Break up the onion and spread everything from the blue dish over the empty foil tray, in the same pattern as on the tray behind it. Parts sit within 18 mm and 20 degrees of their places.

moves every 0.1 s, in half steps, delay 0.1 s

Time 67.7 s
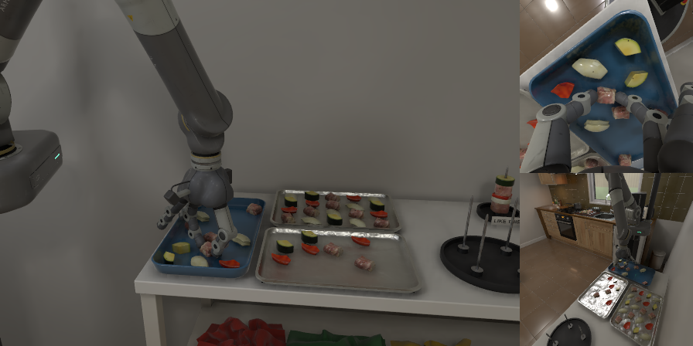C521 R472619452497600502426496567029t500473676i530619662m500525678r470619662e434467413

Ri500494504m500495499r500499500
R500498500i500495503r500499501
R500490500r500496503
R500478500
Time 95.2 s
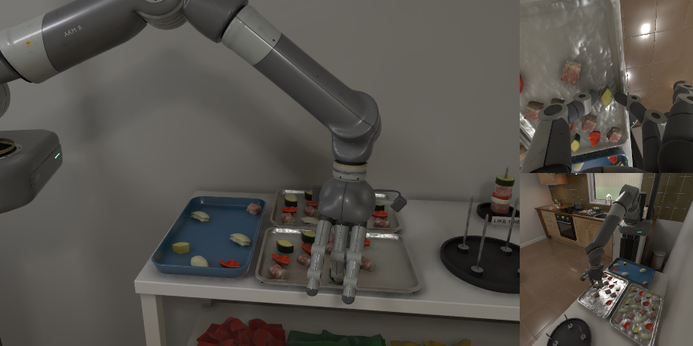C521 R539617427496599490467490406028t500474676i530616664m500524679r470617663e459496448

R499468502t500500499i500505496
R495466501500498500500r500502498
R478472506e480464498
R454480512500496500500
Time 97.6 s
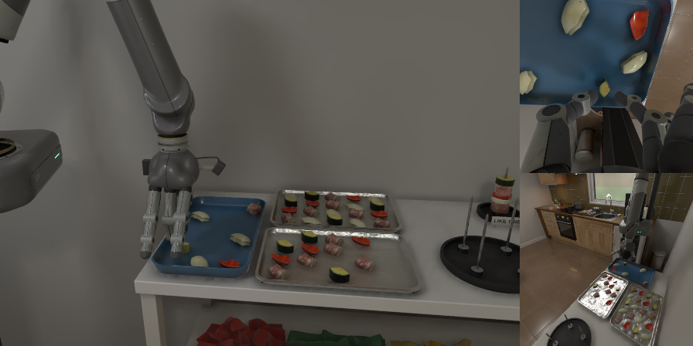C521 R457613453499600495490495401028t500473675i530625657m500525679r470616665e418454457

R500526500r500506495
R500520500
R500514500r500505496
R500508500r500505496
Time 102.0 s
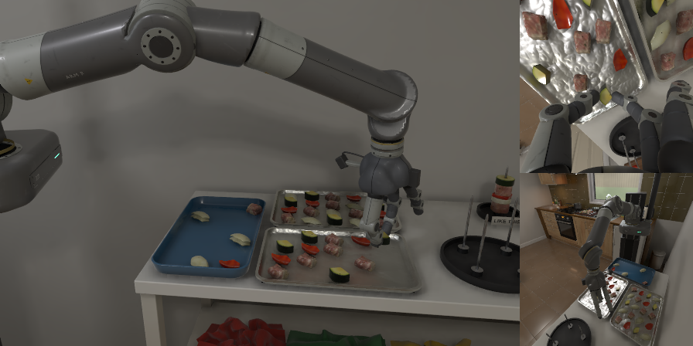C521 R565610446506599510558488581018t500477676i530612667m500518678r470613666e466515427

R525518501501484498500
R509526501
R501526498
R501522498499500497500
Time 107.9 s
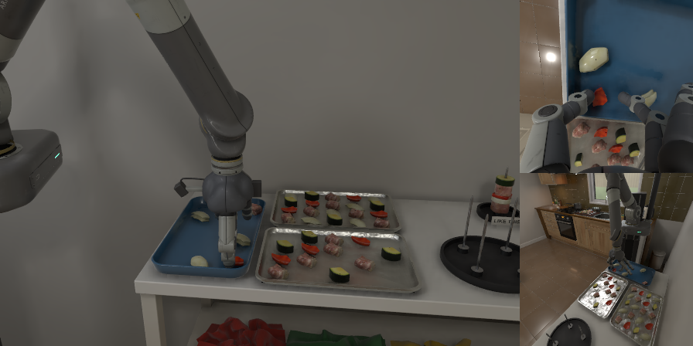C521 R485618445500600504501496600041t500467676i530622659m500531679r470625657e436468414

R505498507
hold
hold
R500488500
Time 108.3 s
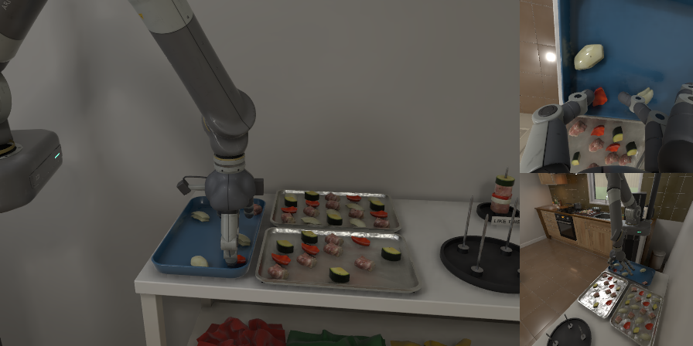C521 R485617446500600504501496600041t500467676i530622659m500531679r470625657e436468415

R500476500
R500468500
R500466500500504500500
R504476489503528499500
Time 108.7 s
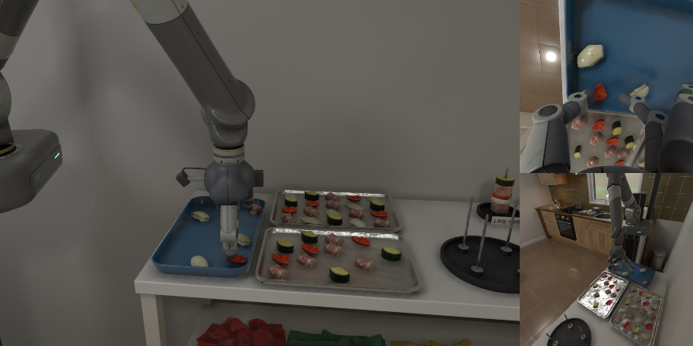C521 R486611446500600504502496600041t500467676i530622659m500531679r470625657e432464415

R507490481507550500500
R509502477507556500500
R508506479505550499500
R503506490503528499500
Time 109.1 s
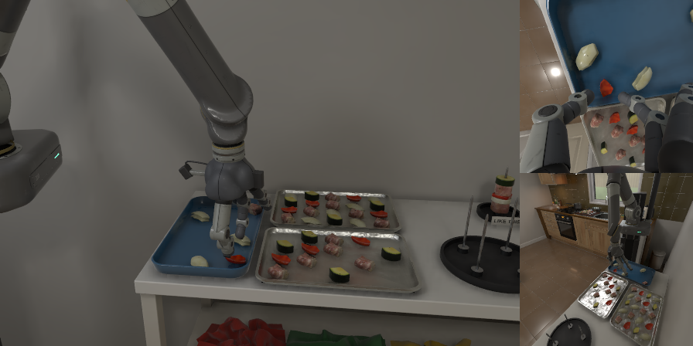C521 R487610442503600508540492591041t500467676i530622659m500531679r470625657e430463414

R499502497
hold
hold
R499514502501494498500t500504500i500502498m500495500
R499526502501488498500t500503500m500495499r500499501e516518488
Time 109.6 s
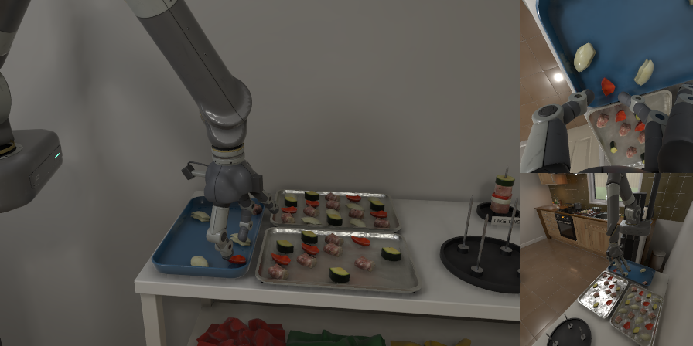C521 R487611441504600508543491590041t500467676i530622659m500531679r470625657e431463413

R500528500t500506499i500499501m500491498r500495505e519520490
R502524501t500501500i500503497m500498500r500500499
R500520500t500504499i500502498m500495499r500499501
R500514500t500501500i500504497m500501501r500503497
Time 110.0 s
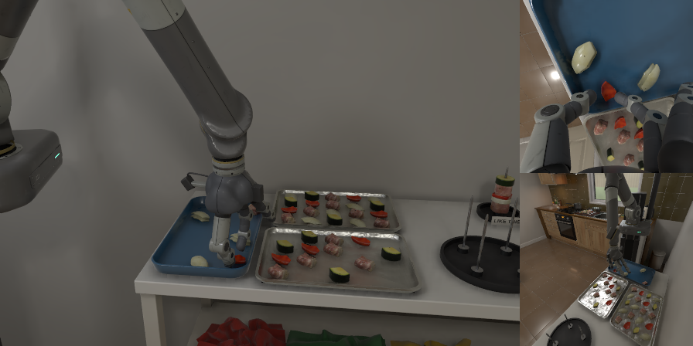C521 R487617442503600508538491592031t500471676i530621660m500525678r470622659e434467412

Rt500503499i500503497m500497499r500501500
R500502500t500500501m500502501r500501499
Ri500502498
hold
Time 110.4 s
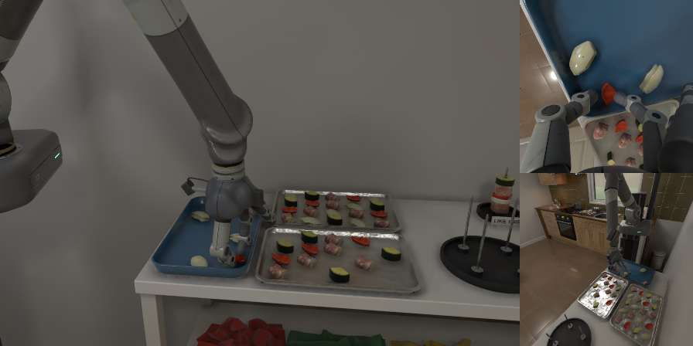C521 R487618441504600508538491592028t500473675i530624658m500524678r470624657e435467412

Rm500501500
hold
Rt500499500
hold
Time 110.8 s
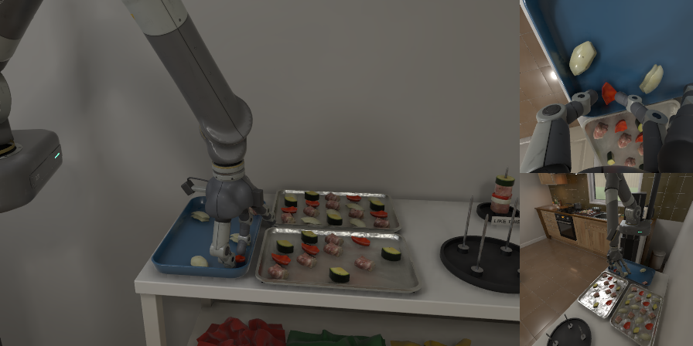C521 R487618442504600508538491592029t500473676i530624657m500525678r470624657e435467413

Rt500502500m500498500
Rt500505500m500495500
hold
Rt500505500m500495500
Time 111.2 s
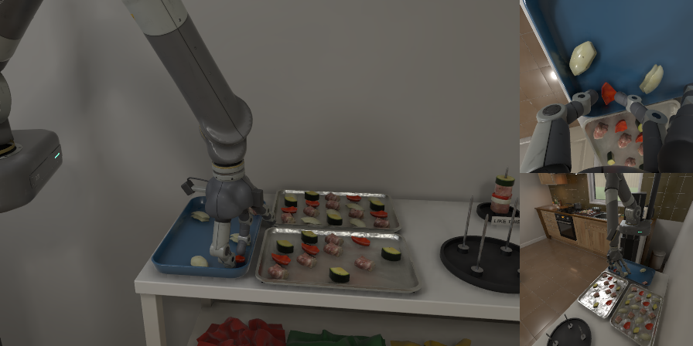C521 R487618441504600508538491592024t500475676i530624657m500523678r470624657e435467413

Rt500505500m500495500
Rt500505500m500495500
Rt500499500m500495500
Rt500502499i500499501m500496498r500499501
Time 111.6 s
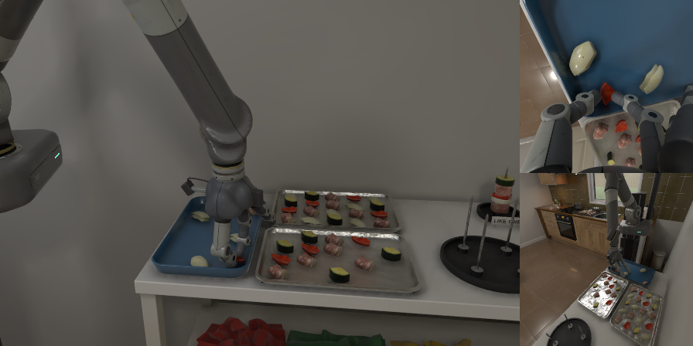C521 R487618441504600508538491592016t500480676i530624657m500519679r470624657e435467412

Ri500494505m500495498r500494505
Ri500493506m500496498r500493506
Rt500504499i500492506m500495498r500492506
Ri500492506r500492506
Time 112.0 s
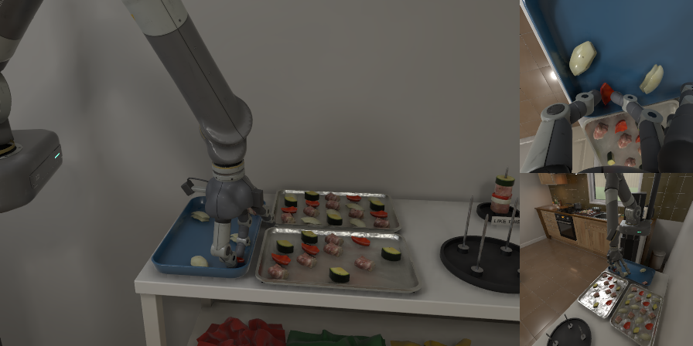C521 R487618441504600508538491592016t500479676i530619661m500518678r470619662e435467412

Ri500493505r500493505
hold
R500492500
R500480500
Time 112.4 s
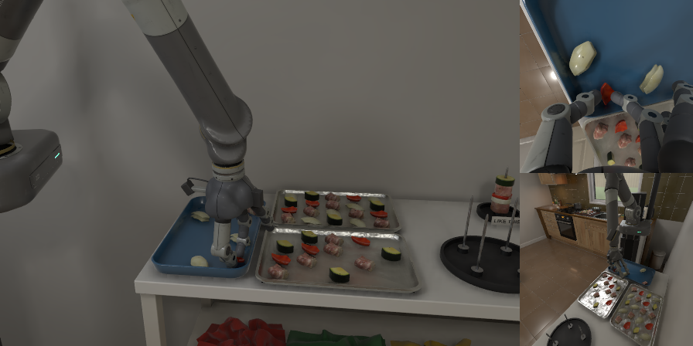C521 R487618441504600508538491592015t500480676i530612667m500518678r470612667e434467412

R500470500
R500464500
R514466499499502502500
R537476496499506502500
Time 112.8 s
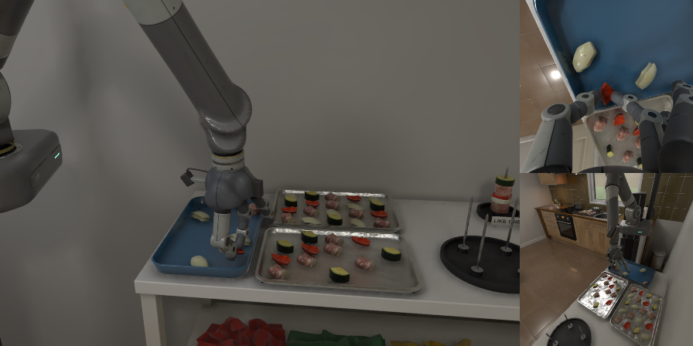C521 R488611441504600508539491592015t500480676i530612667m500518678r470611667e430464412

R572486495500510500500
R603490493500516500500
R621492491500518500500
R622492492500518500500
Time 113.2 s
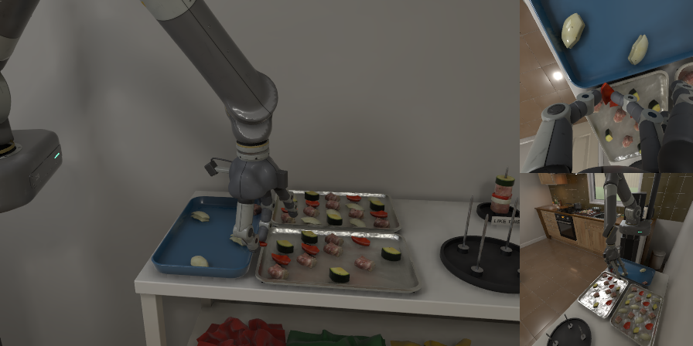C521 R506608440504600508547492588015t500480676i530612667m500518678r470611667e438471412

R622496492501520498500
R622498492499520497500
R618502492499518497500
R615504493499518497500
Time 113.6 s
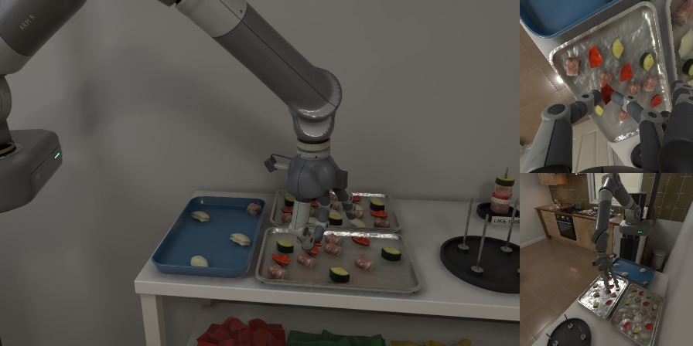C521 R533607438504600507560492580015t500480676i530612667m500518678r470611667e451485416

R603504493499516497500
R589506494499514497500
R581508496499512497500
R572508495499512497500
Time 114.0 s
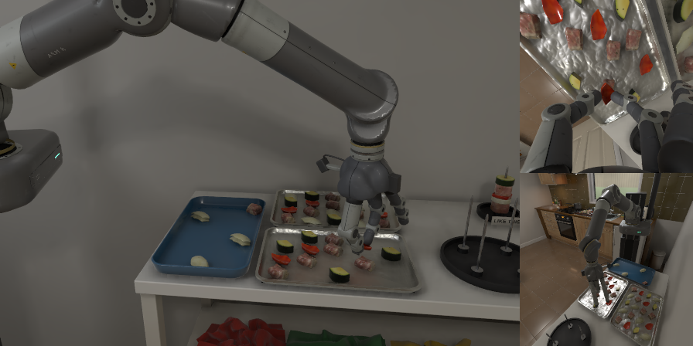C521 R554608436505600507569492572015t500480676i530612667m500518678r470611667e461504422

R558510496499510497500
R540516495
R518524497501502498500
R504528500
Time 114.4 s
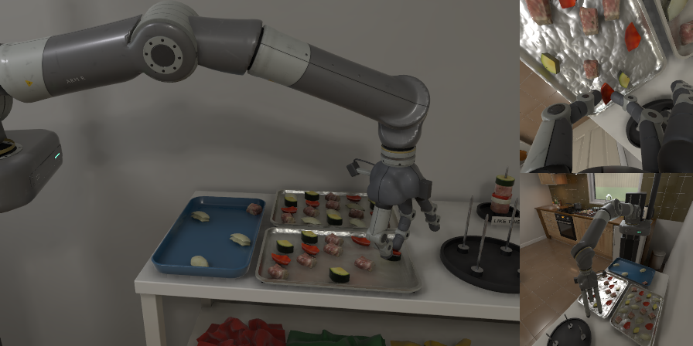C521 R565612435506600506573492568015t500480676i530612667m500518678r470611667e466518426

R500526500
R500520500498500499500
R500514500
R500510500
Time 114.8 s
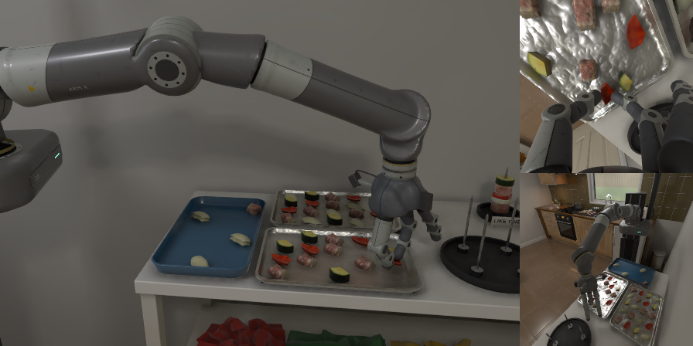C521 R565617435506600506573491568015t500480676i530612667m500518678r470611667e467520426

hold
hold
hold
Rt500501500m500497499
R500498500t500501500m500499500
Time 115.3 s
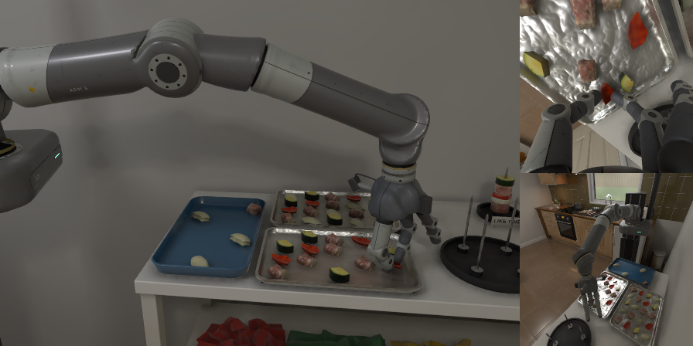C521 R565618435506600506573491568015t500480676i530612667m500518678r470611667e467520426

Rt500499500m500501500
Rt500497500m500503500
hold
Ri500501499m500503500r500501499
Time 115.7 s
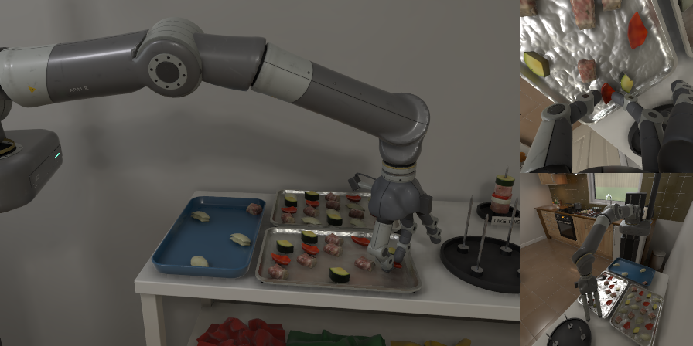C521 R565617435506600506573491568018t500478676i530612667m500520678r470611667e467520426

Ri500507495r500507495
Ri500510493r500510493
R500498500i500510493r500510492
R500488500i500506495r500506495
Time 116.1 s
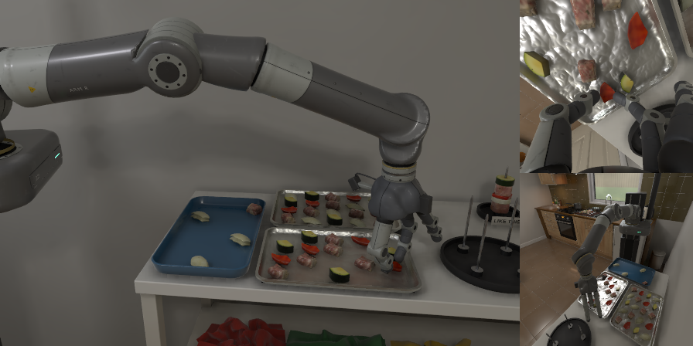C521 R565617435506600506573491568022t500477676i530620661m500522679r470620662e467520426

R500476500i500503497r500503497
R498468499i500503497r500505496
R497464501i500504496m500499499
R487470515500504500500
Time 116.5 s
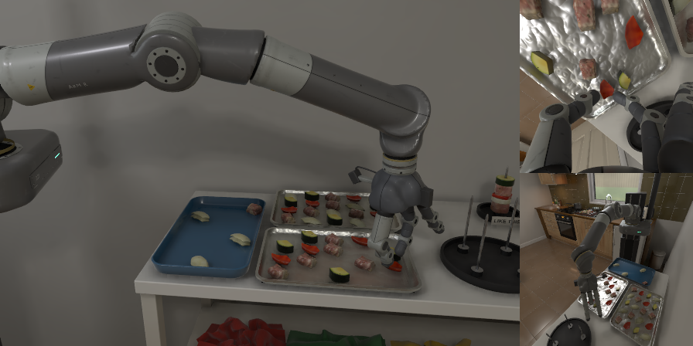C521 R565612435507600506573491568022t500477676i530621660m500522679r470622659e466516426

R470480536500508500500i500505496e485444494
R453484558501510498500e480428498
R440486572503514499500
R430486584503516499500i500501499
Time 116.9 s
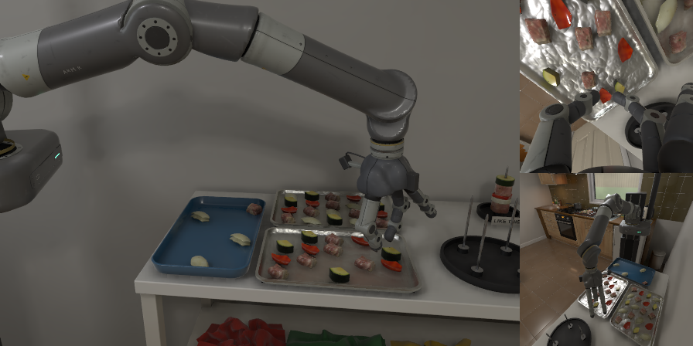C521 R558608445508600506577490563021t500477676i530625657m500521678r470625657e461500426

R424488592501518498500
R419488596500518500500
R418490598502518501500
R418494598502520501500
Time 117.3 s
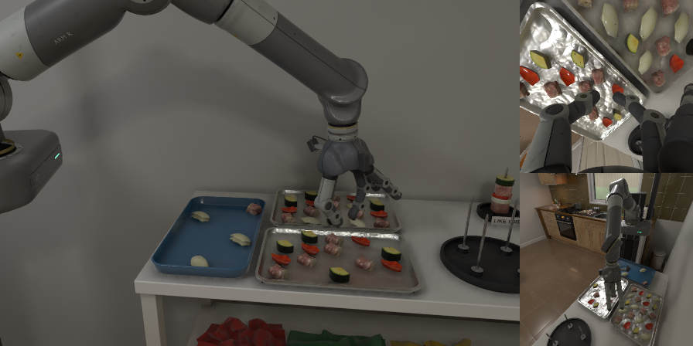C521 R541605466510599505585489551021t500477676i530625657m500521678r470625657e453484435

R418496598501520498500
R418496598501518498500
R418498598500518500500
R421502597500520500500
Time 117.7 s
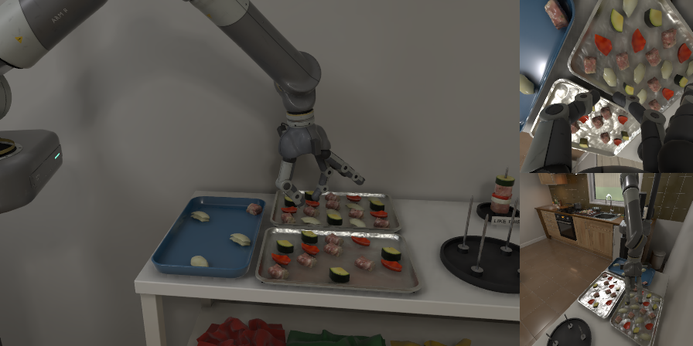C521 R523604487512599505592487538021t500477676i530625657m500521678r470625657e445475449

R421504597501520498500
R431506583501516498500
R452508555500510500500
R476508530502504501500
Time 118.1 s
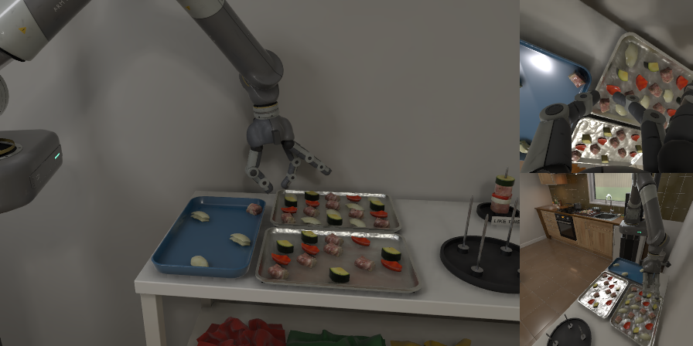C521 R507605507514599503596486525021t500477676i530625657m500521678r470625657e438471461

R492504509502502501500
hold
hold
hold
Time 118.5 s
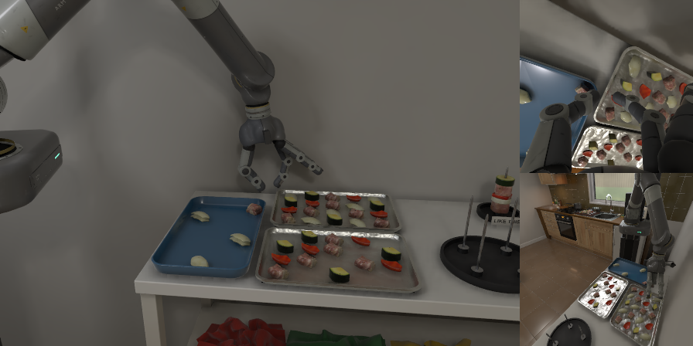C521 R505606509514599503596486524021t500477676i530625657m500521678r470625657e438471462

R500514496t500491500m500509500e510508494
R498528492t500490500m500510500
R500530493
R501524498
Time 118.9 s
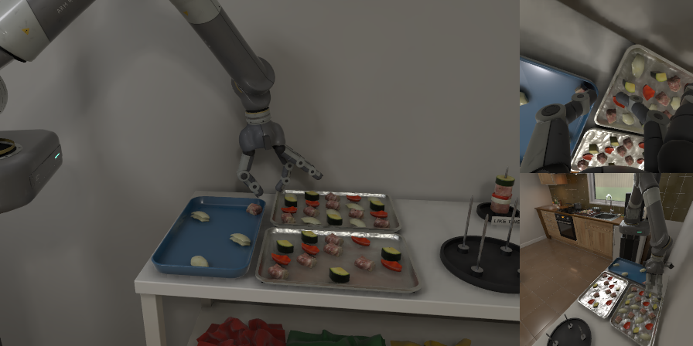C521 R505611508513599503596486524038t500469676i530625657m500530678r470625657e440473462

R500518500
R500514500
R500508500
hold
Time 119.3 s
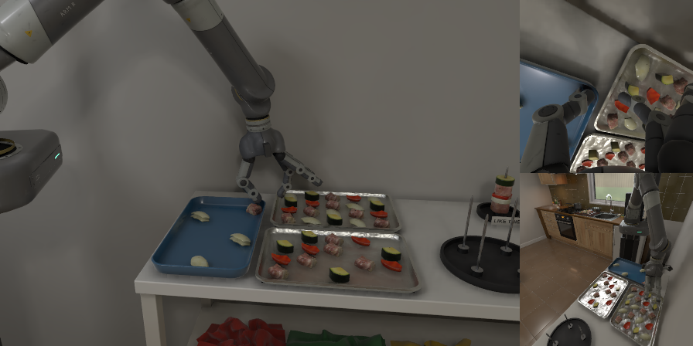C521 R505614508513599504596486524041t500467676i530625657m500531678r470625657e442475463

hold
R499500495
R498502492
R496502486
R494500483
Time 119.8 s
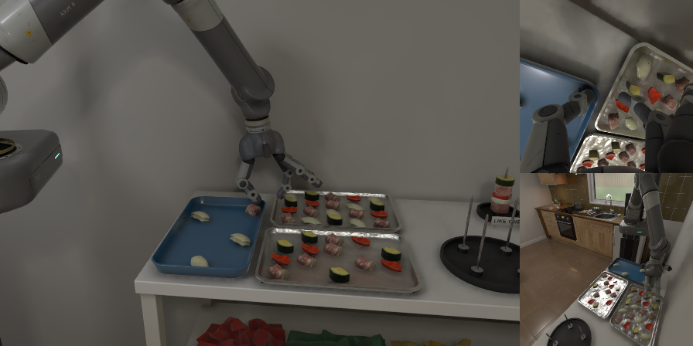C521 R505614507514599504596486524041t500467676i530625657m500531678r470625657e441475462

R495500481
R494500483
R496500486
R498500492
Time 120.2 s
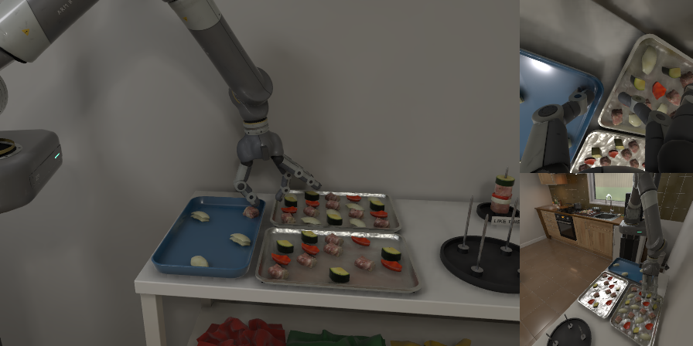C521 R504614503514599504596486524041t500467676i530625657m500531678r470625657e441473460

hold
hold
hold
R501488498
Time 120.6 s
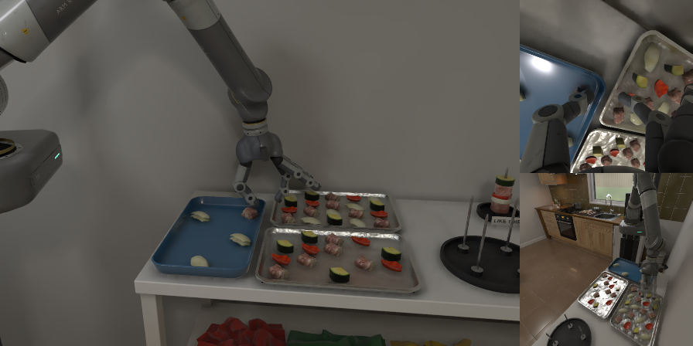C521 R503614503514599504596486524041t500467676i530625657m500531678r470625657e441473460

R501476498
R498466499
R497466501499502502500
R497476501499516502500
